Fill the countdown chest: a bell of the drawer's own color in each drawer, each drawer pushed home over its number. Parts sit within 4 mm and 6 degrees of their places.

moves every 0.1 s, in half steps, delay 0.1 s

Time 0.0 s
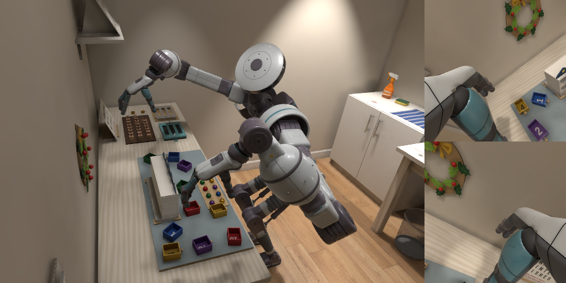C530 R419648569500600500402500479119t521486652i530630654m506630655e457632683 L504653425500600499598500521119t521513652i530370654m506370654e609679427

hold
R500494500e496512496 L500494500
R501480501e489526483 L501482501e497486500
R503464500e486530475 L501466501e499472501
R501450499e490518470 L501450501e499456501
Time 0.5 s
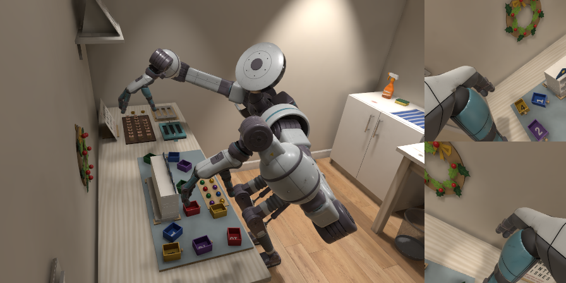C530 R419647569500600500402500479119t521486652i530630654m506630655e456635682 L504651425500600499598500521119t521513652i530370654m506370654e608678427

R501444499e491508466 L503442500e501444499
R500444500e494500469 L501444499e501444499
R500450500501500501500e497494475 L499450499e503448500
R500452500e499488476 L497450500e503450500
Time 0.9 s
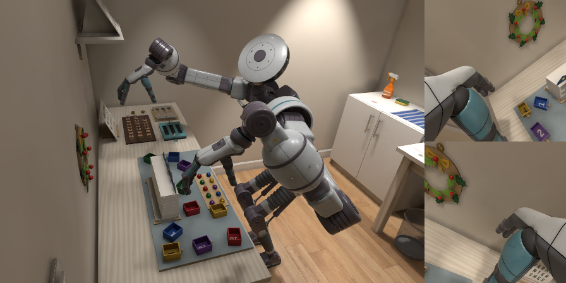C530 R420634569500600500402500479119t521486652i530630654m506630655e454637676 L505639425500600499598500521119t521513652i530370654m506370654e608667427

R500454500e500488477 L499452501499500501500e504452501
R499454499500500500500e500490475 L500452500e504452501
R500456500e500494475 L500456500e503454500
R499466499e499502470 L499464499e499460501
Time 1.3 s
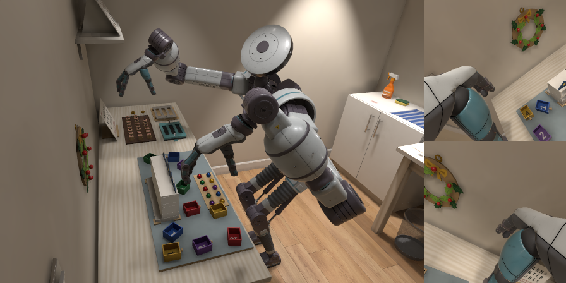C530 R419625569499600499402499479119t521486652i530630654m506630655e454635671 L504629425499600499598501521119t521513652i530370654m506370654e609657427

R497482500e500514472 L497482500501500499500e497478503
R497498497501500499500e500520477
R499504499e500514489
hold
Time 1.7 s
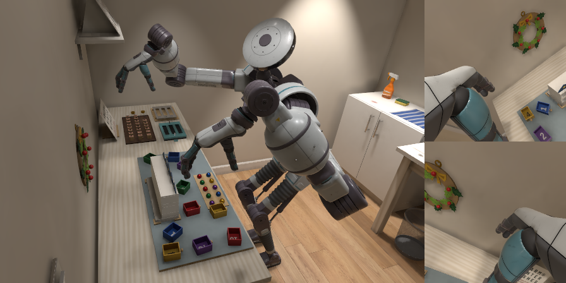C530 R419622569500600500402500478119t521486652i530630654m506630655e454636666 L504626425500600499598500521119t521513652i530370654m506370654e609652427

hold
hold
hold
B498503501
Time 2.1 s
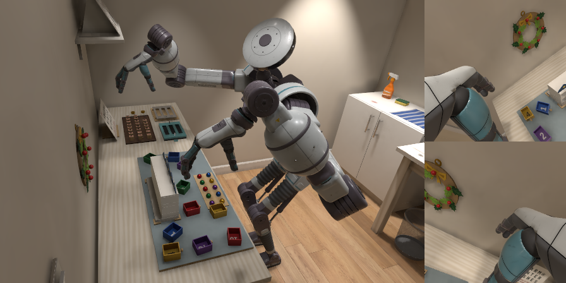C530 R419621569500600500402500478119t521486652i530630654m506630655e454637665 L504626425500600499598500521119t521513652i530370654m506370654e609652427

B494508502
B488514504
B483520506
B479525508
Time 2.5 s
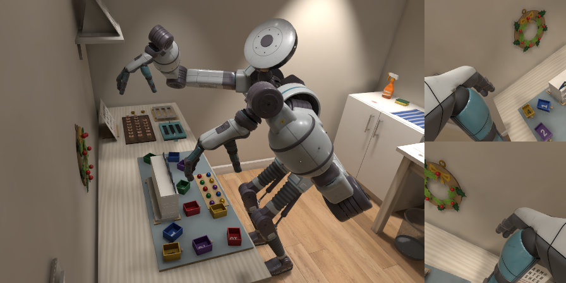C530 R422622565500600500403500478119t521486652i530630654m506630655e456637662 L508626422500600499598500522119t521513652i530370654m506370654e612652425

B475530509
B472534510
B470537511
B469538512
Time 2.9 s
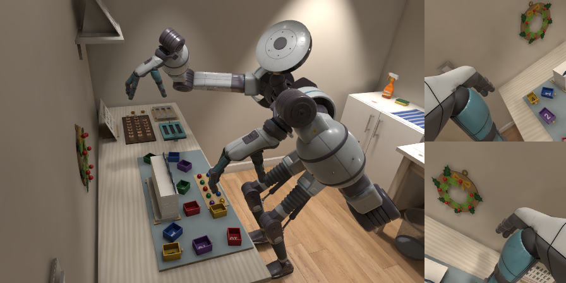C530 R436622551500600500403500475119t521486652i530630654m506630655e466637650 L526626409500600499597500524119t521513652i530370654m506370654e628652416

B468538512
B468538512
B469536511
B472534510
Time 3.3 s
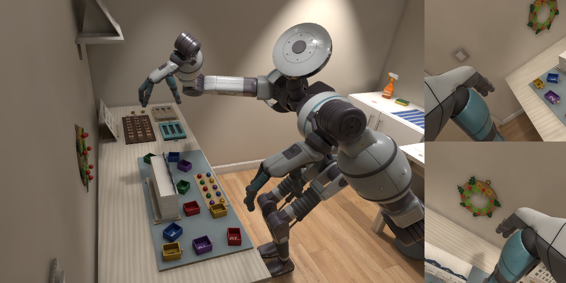C530 R454621533500600500404500472119t521486652i530630654m506630655e480637633 L549626394500600499596500528119t521513652i530370654m506370654e650652405

B476530509
B480525508
B484519506
B488514504
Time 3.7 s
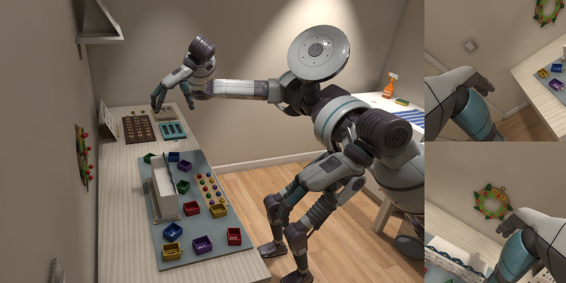C530 R468621519499600500405500470119t521486652i530630654m506630655e492637620 L566626384500600499595500530119t521513652i530370654m506370654e668652397

B493508502
hold
hold
hold
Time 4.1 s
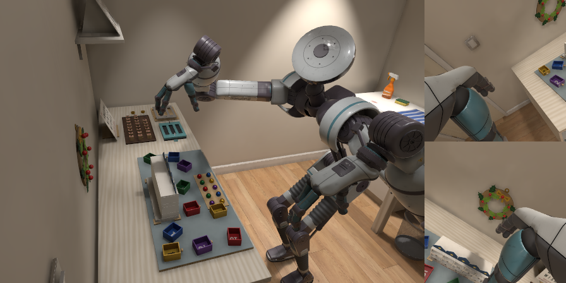C530 R472621517499600500405500469119t521486652i530630654m506630655e496637616 L570626381500600499595501531119t521513652i530370654m506370654e674652394

E491497
E468489
E434478
E405468
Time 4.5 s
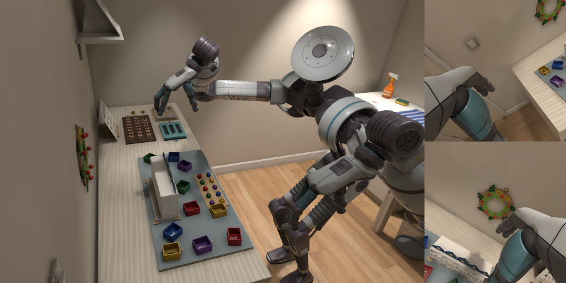C530 R471621517500600500405500469119t521486652i530630654m506630655e496637616 L569626382500600499595500531119t521513652i530370654m506370654e673652394

E390463
E398465
E426475
hold
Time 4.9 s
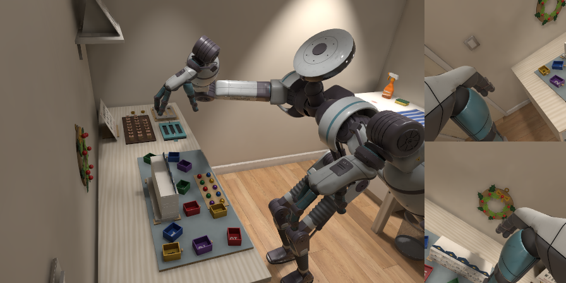C530 R471622517500600500405500469119t521486652i530630654m506630655e496637616 L569626382500600499595500531119t521513652i530370654m506370654e673652394

hold
hold
hold
hold
hold
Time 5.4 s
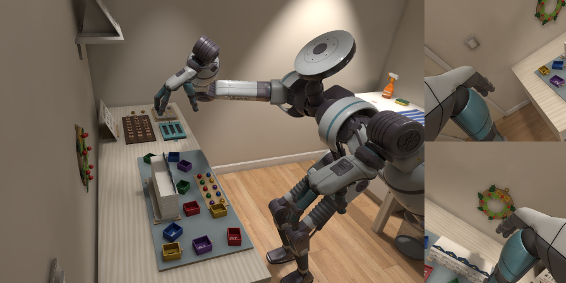C530 R471621517500600500405500469119t521486652i530630654m506630655e496637616 L569626382500600499595500531119t521513652i530370654m506370654e673652394

hold
Ri499500500m500497500
Ri497500500m500476497
Ri494500499m501442479
Ri493500499m502432450
Rm502452445
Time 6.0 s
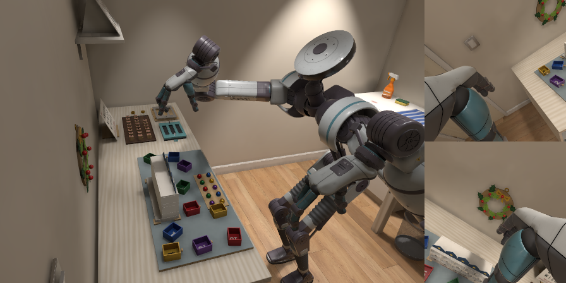C530 R471621517500600500405500469101t521486652i525629653m506587644e496637616 L569626382500600499595500531119t521513652i530370654m506370654e673652394

Rm502481461
hold
Rm500499495
Rm500500498
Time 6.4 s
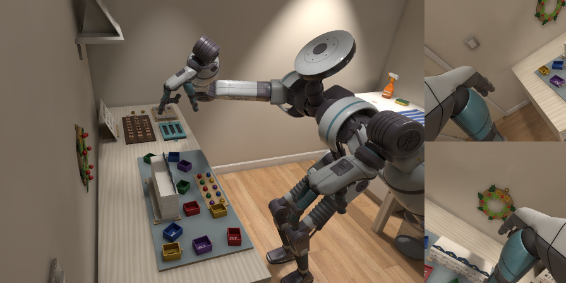C530 R471621517500600500405500469085t521486652i522629653m508554594e496637616 L569626382500600499595500531119t521513652i530370654m506370654e673652394

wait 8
R502504501t500502501i499491502e500496506 L493510508500502500500t500498501i500502501m500502500
R505512504500498500500t500506501i499487502e501492523 L483522520499506502500t500495501i500506501m500506500
R510524509500496500500t500509501i500485501e502490539 L469544538499510504500t500491501i500509501m500509500
R512532514499494502500t500511501i500488500e504490552 L455560555499514504500t500490501i500510500m500511500
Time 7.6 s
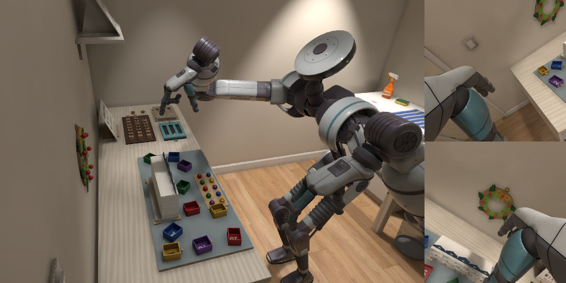C530 R471623517500600500405500469080t521488652i521622654m508554593e496636618 L568628383500600499596501529118t522511653i530373654m506372654e673653394

R519548519500490500500t500511501i500490500e508486568 L442578570501518504500t500489500i500509500m500511500
R524558522500488500500i500490497e511484577 L438586577500520506500t500489500i500510500m500511500
R527568526498488499500t500504499i501489492e515486585 L434590580500522506500t500489500i500510500m500511500
R529572526498486499500t500506499i502489486e517500579 L435590580500522506500t500489500i500511500m500511500
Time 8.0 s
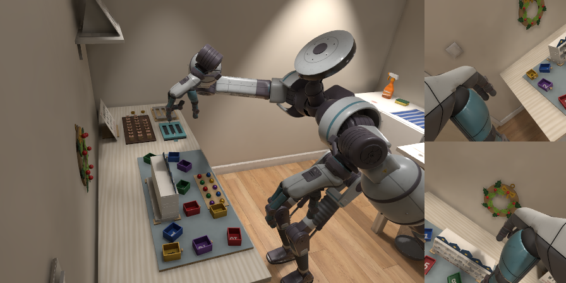C530 R475631520499600501407499463059t522501654i521606654m508554593e497634630 L557642396497600499598504518091t522498653i530386655m506386654e671662396

R531576529498486499500t500509500i503491484 L434590580500520506500t500489500i500511500m500511500
R533578527498486499500t500509498i502491489 L434590580501520509500t500490500i500510500m500510500
R531578527498486499500t500509494i502491495 L433590579501522509500t500494500i500504500m500503500
R529574526501486498500t501511486i500497499 L433590577502522507500t500502500m500501500
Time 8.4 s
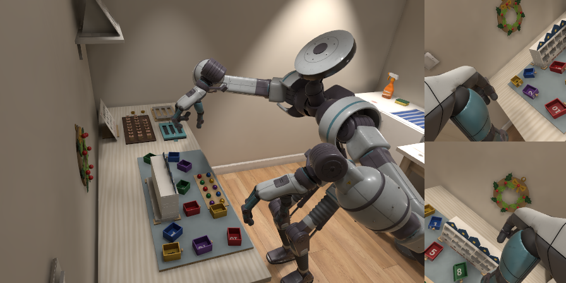C530 R481646526498600500411498455043t522510653i524592636m508554593e501637644 L544660411493600499600508504065t522485653i530400655m506399654e669668397

R531576527501486498500t502511482i500497500e521540553 L433590579502522507500t500501500i500502500m500502500
R531576527498486499500t502510486i500497500 L433590577502520507500t500499500i500502500m500501500
R531576529498486499500t501509493e527550553 L437584572501520509500t501485498i500510499m500505499
R531574529500486500500t500499501i501498499e528558543 L444572564500518506500t500499500i500501500m500501500
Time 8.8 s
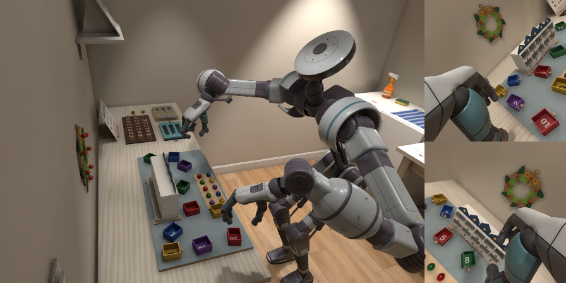C530 R487662531498600500416498446026t524524636i525586636m508554593e505646654 L531678427489599501599511489061t522484653i530403655m506402655e661677399

R531576527500486500500t500505500i501492497m500500497e530552543 L459554548501512504500t500498500i500501500m500502500
R532576525500486500500t500497499i500501500m500500499e532542546 L473534531501508504500t499505500i500496500m500499500
R531578527498488499500t500502498i499502501m500500501e535536549 L489516515t499502500
R531576527498488499500t500503498m500500502e537536550 Li500498500m500499500
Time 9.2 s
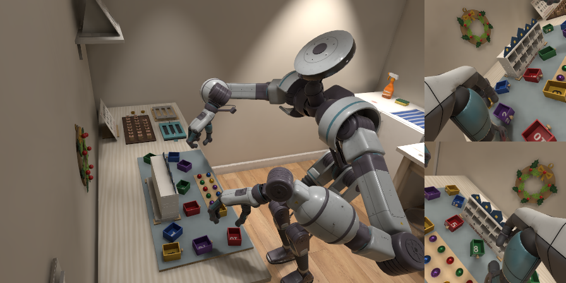C530 R493677536498600500421498438019t524528635i526581634m508554591e511656663 L522690437486599502597515480054t522479653i530405655m506404654e654687403

R529578526500488500500t500505499i500501500e535530547
R526578523500486500500
R526580523500488500500
R524580522498488499500
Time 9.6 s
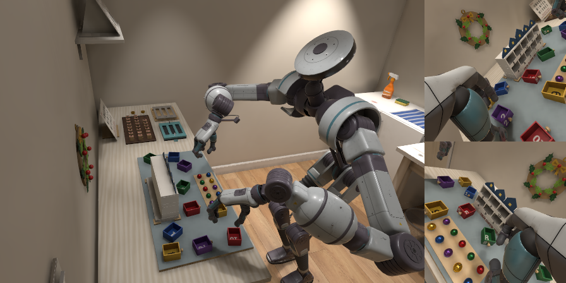C530 R499692541498600499427498432018t524531633i525585635m508554593e518663673 L521690438485599503597515479058t521481653i530403655m506403654e654688403

R523576520498490499500
R518572516500492500500 L500500500
R513562511500494500500e521516519
R508550507e515510513
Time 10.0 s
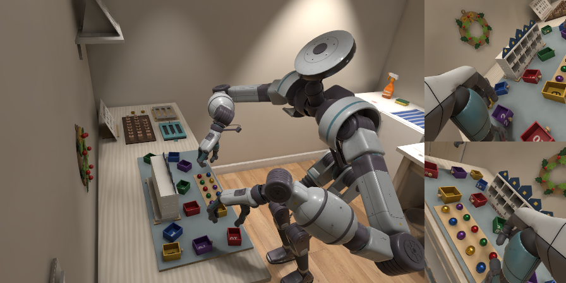C530 R504708545498600499432497427017t524532633i526585635m508554593e525669680 L521690438485599503597515479058t521481653i530403655m506403654e654688403

R505532504
R503520503
R500508500
R498504499
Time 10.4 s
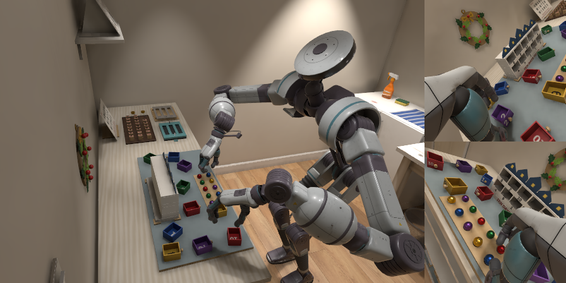C530 R505715546498600498433497426017t524532633i526585635m508554593e527671682 L521690438485599503597515479058t521481653i530403655m506403654e654688403

hold
R500500500
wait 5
L501500498
hold
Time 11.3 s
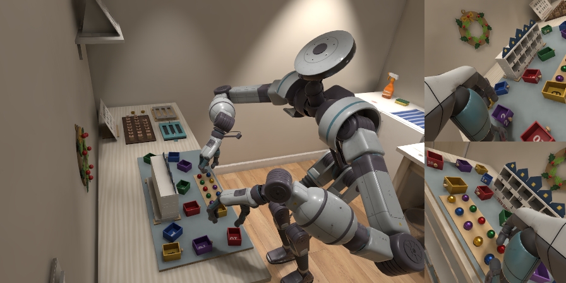C530 R505716546498600498433497426017t524532633i526585635m508554593e527671682 L521690438485599503597515479058t521481653i530403655m506403654e654688403

hold
hold
R499508502
R499516502
R497530503
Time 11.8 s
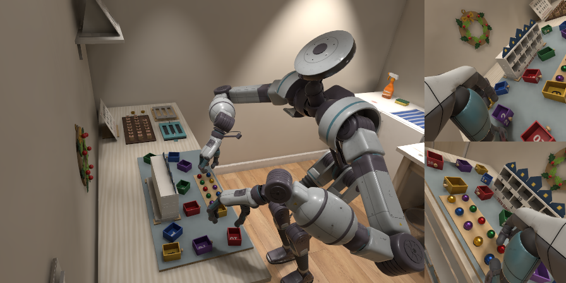C530 R505716546498600498433497426017t524532633i526585635m508554593e527671682 L521690437485599503597515479058t521481653i530403655m506403654e654688403

R497538503
R499538504
R500526500i500499500
R500514500t500503500i500495500
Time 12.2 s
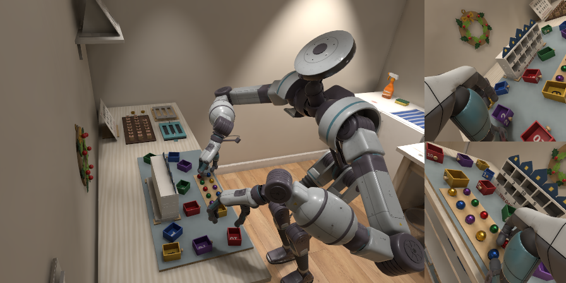C530 R504723547498600499433498426017t524532633i526585635m508554593e529674683 L521690437485599503597515479058t521481653i530403655m506403654e654688403

R500506500t500503500
Rt500504500i500495500
Ri500495500
Rt500503500i501495500
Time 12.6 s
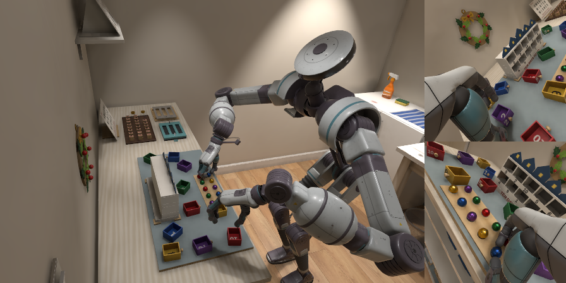C530 R504725547498600498433497426012t524535633i526580635m508554593e530675683 L521690437485599503597515479058t521481653i530403655m506403654e654688403

Ri501495500
Rt500500501i500500501
Rt500500499i500499499m500500499
Rt500502498i500497498m500499496
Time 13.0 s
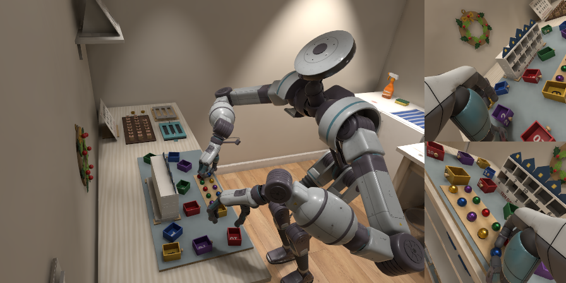C530 R504725547498600498433497426008t524537633i527576636m508554593e530675683 L521690437485599503597515479058t521481653i530403655m506403654e654688403

hold
Rt501504499i501496499m500500496
R500492500m500500496
R497480501m500500496
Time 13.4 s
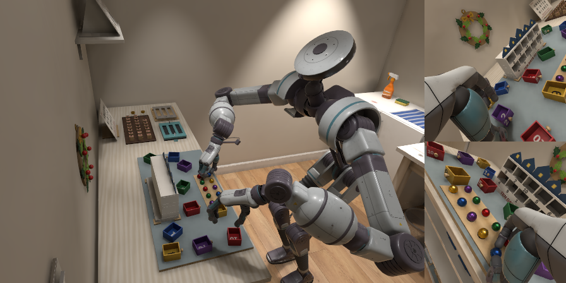C530 R504725547498600498433497426006t524537632i527575634m508554589e530675683 L521690437485599503597515479058t521481653i530403655m506403654e654688403

R484460512t500504499i500496499m500500496
R462442526m500500496e499454523
R437434545501500498500m500500496
R416438559t501505499m500500496
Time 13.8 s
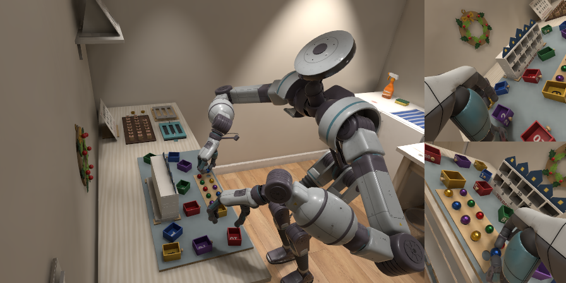C530 R502719548498600499433497426006t524538633i527574635m509554585e529670685 L521690437485599503597515479058t521481653i530403655m506403654e654688403

R401454571
R396470576i501496498m500501498
R393488577
R393504577m500502499e521474528
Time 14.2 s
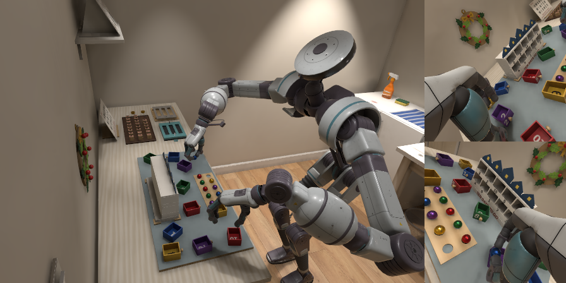C530 R483707562498600499433498426005t524538633i527574635m509554580e533660693 L521690437485599503597515479058t521481653i530403655m506403654e654687403

R398518575
R407528569500500500500
R431532551
R459530531
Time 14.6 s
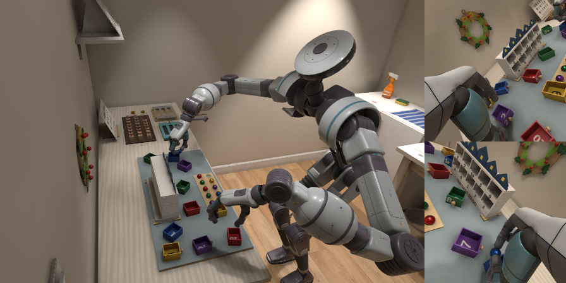C530 R463710577499600498433498425006t524538633i527574635m509556579e536657697 L521690437485599503597515479058t521481653i530403655m506403654e654687403

R481522513
R494512504
R497504501
hold
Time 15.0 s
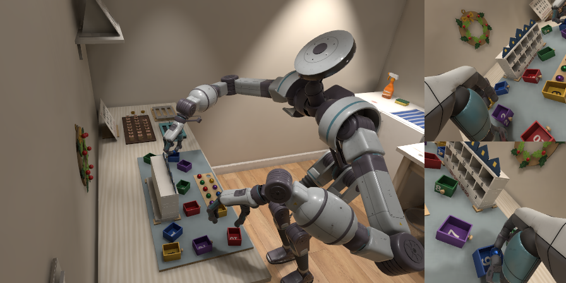C530 R457714581499600498433498425006t524538633i527574635m509556579e537658697 L521690437485599503597515479058t521481653i530403655m506403654e654687403

hold
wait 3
R503500499
hold
hold
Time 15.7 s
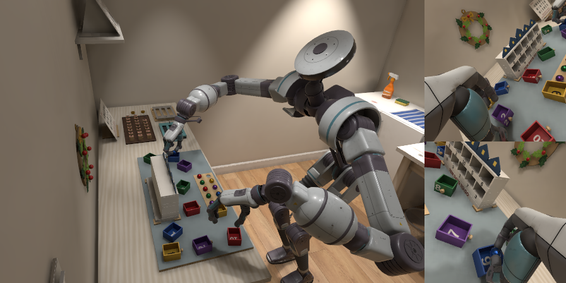C530 R457715581499600498433498426006t524538633i527574635m509556579e537658697 L521690437485599503597515479058t521481653i530403655m506403654e654687403

hold
R499502502
R499506502
R499510502499500502500
R500510500t500503499i500497499
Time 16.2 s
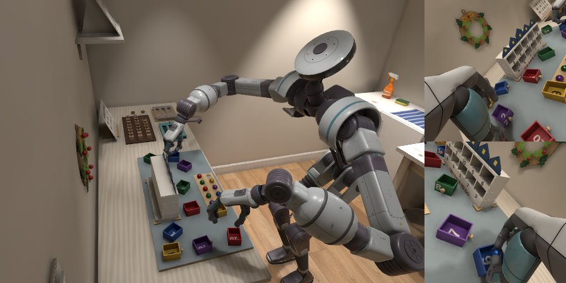C530 R457715582499600498433498426006t524538633i527574635m509556579e537658697 L521690437485599503597515479058t521481653i530403655m506403654e654687403

R500506500t500501500i500499500
R500504500t500499500i500501500
R499502502
R499500502t500499500i500501500
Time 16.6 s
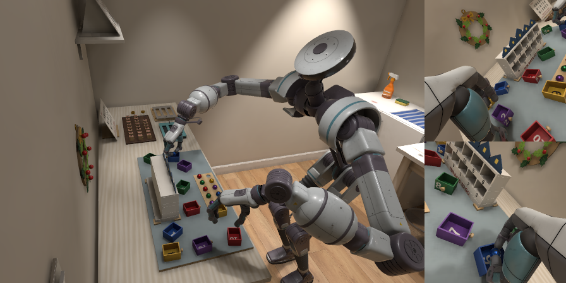C530 R457717582498600498433497426007t524538633i527575636m509556579e537659698 L521690437485599503597515479058t521481653i530403655m506403654e654687403

Rt500498500i500502500m500500501
R500498500t500495500i499506500m500499506
Rt500493500i499509499m500498509
Rt500495500m500498509
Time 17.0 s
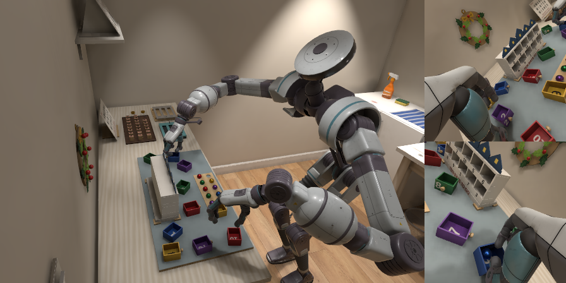C530 R457716582498600498433497426010t524536633i527577636m509556581e537659698 L521690437485599503597515479058t521481653i530403655m506403654e654687403

Rt500498500m500500507
Rm500500505
hold
Rm500500502
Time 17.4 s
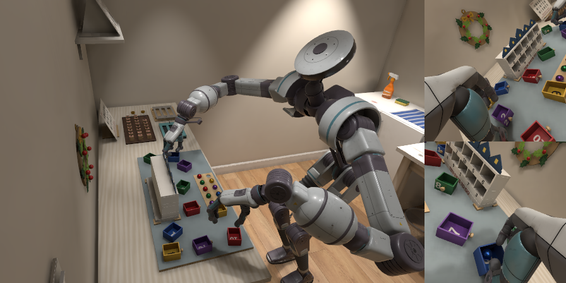C530 R457716582498600498433497426018t524531633i526584635m509554592e537659698 L521690437485599503597515479058t521481653i530403655m506403654e654687403

hold
R501492498
R501476496
R511460485500498500500
R526448466500496500500
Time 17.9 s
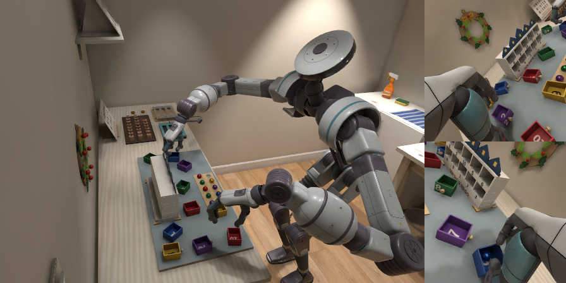C530 R457714581498600498433497426018t524531633i526584635m509554593e537658698 L521690438485599503597515479058t521481653i530403655m506403654e654687403

R547456439500494500500e478492483
R567472414500494500500
R582496396501492498500
R586512389501492498500
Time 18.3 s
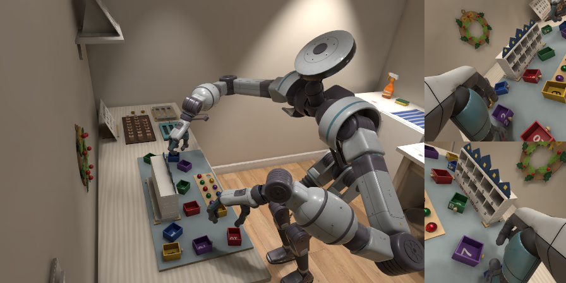C530 R468706568498600498436497423018t524531633i526584635m509554593e534657694 L521690438485599503597515479058t521481653i530403655m506403654e654687403

R586524389500492500500e457538438
R588528390500492500500e458540434
R587528393500492500500e458542428
R580526400498492499500e463544425
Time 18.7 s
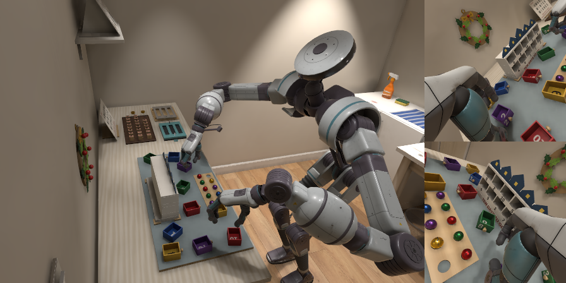C530 R485711546498600498441498420018t524531633i526584635m509554593e525665682 L521690438485599502597515479058t521481653i530403655m506403654e654687403

R564524420498494499500
R542518448
R521514475500498500500
R509508490
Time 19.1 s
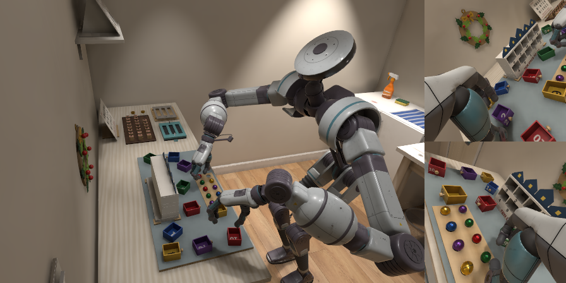C530 R496715532498600498443497418018t524531633i526584635m509554593e519672670 L521690437485599503597515479058t521481653i530403655m506403654e654687403

R503504497
hold
hold
hold
R499508502
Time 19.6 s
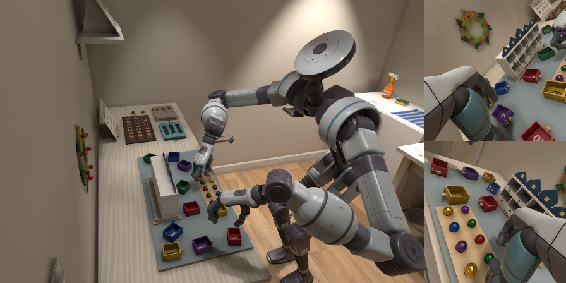C530 R497716531498600498444498417018t524531633i526584635m509554593e519674668 L521690437485599503597515479058t521481653i530403655m506403654e654687403

R497516501
R500530500
R500536500
R500534500
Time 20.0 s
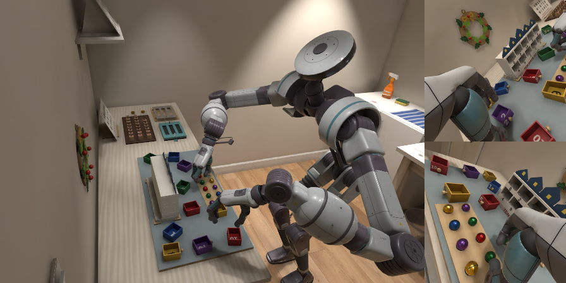C530 R497719531498600498444498417018t524531633i526584635m509554593e520675668 L521690437485599503597515479058t521481653i530403655m506403654e654687403

R498522499t500502500i500499501
R500512500t500505500i500496501
R500506500i500495500
Ri501495500
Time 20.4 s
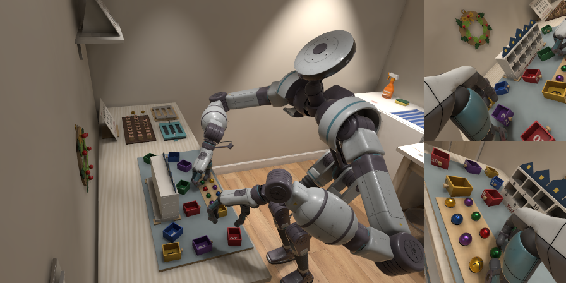C530 R497724531499600498444498417015t524533633i526583636m509554593e521677669 L521690437485599503597515479058t521481653i530403655m506403654e654687403

Rt500502500i501495500
Ri501495500
Rt499502500i500495500
Rt500498499i500499499
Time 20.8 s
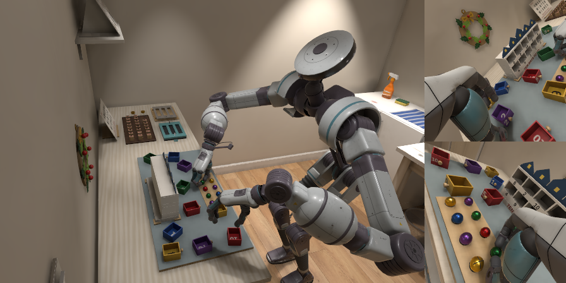C530 R497725531498600498444498417009t524537634i527577636m509554593e521678669 L521690437485599503597515479058t521481653i530403655m506403654e654687403

Rt500501499i500498499m500500498
Rt501503498i501497498m500499496
hold
Rt501504499i501496499m500500496
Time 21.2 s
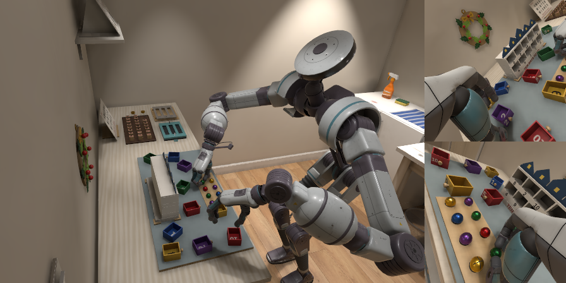C530 R497724531498600498444498417008t524537633i527575635m509554591e521678669 L521690437485599503597515479058t521481653i530403655m506403654e654687403

R500494500m500500496
R497480503m500500496
R488460517t500504499i500496499m500500496e495470515
R473438538m500500496e500452534
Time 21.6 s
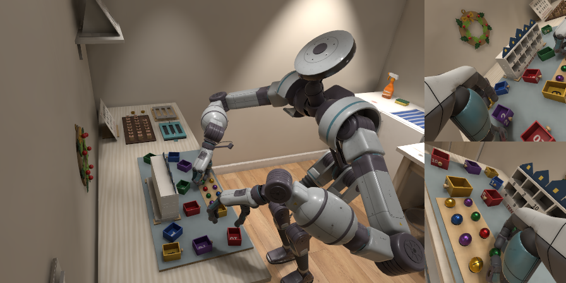C530 R496723531498600498444497417006t525538633i527574635m509554586e521677669 L521690437485599503597515479058t521481653i530403655m506403654e654687403

R457428562t500505499m500500496e512442554
R444430583e525440567
R428444593m500501497e530444569
R414458592e531454560
